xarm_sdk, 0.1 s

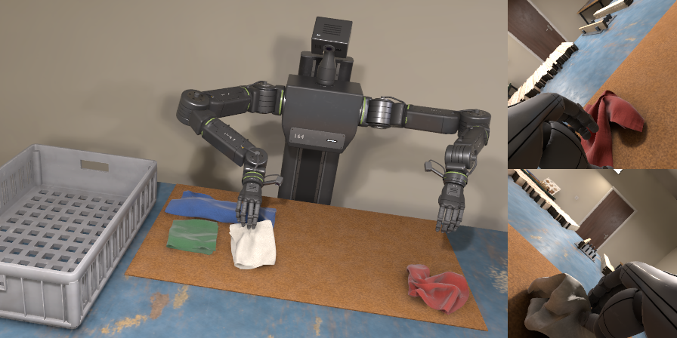R 623 -164 75, 43 2 -90, 90 5 44, 0, tips 15 36 103, 18 53 105, 5 45 107, -11 43 102, -24 45 91. L 559 352 127, 8 -3 -100, -98 20 -9, 41, tips 13 -13 104, 18 -66 106, 3 -66 105, -11 -66 102, -23 -67 92. Base. Camera 1856 -92 807, -91 -6 -41, -11 99 10
right.set_servo_cartesian([622.7, -164.5, 75.2, 154.2, 0.3, 92.9])
right.set_gripper_position(1)
right.move_thumb(15.2, 36.3, 102.7)
right.move_index(17.9, 53.0, 104.5)
right.move_middle(5.1, 45.0, 106.7)
right.move_ring(-10.8, 43.2, 102.5)
right.move_little(-23.6, 44.6, 91.3)
left.set_servo_cartesian([559.4, 351.6, 127.0, -175.0, -0.5, -101.9])
left.set_gripper_position(427)
left.move_thumb(12.6, -12.6, 104.4)
left.move_index(17.8, -65.7, 105.6)
left.move_middle(3.5, -65.7, 105.4)
left.move_ring(-10.6, -66.2, 102.1)
left.move_little(-23.5, -67.5, 91.7)
base.move(0.0, 0.0, 0.0)

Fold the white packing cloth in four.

right.set_servo_cartesian([605.3, -164.4, 60.3, 157.1, 0.0, 92.9])
right.set_gripper_position(0)
right.move_thumb(16.2, 56.8, 91.9)
right.move_index(17.1, 41.2, 100.5)
right.move_middle(4.4, 34.4, 101.1)
right.move_ring(-10.8, 43.7, 102.4)
right.move_little(-23.6, 45.4, 91.3)
left.set_servo_cartesian([559.4, 351.8, 126.9, -175.0, -0.5, -101.9])
left.set_gripper_position(425)
left.move_thumb(12.6, -12.8, 104.0)
left.move_ring(-10.5, -66.2, 102.1)
left.move_little(-24.1, -67.2, 92.1)
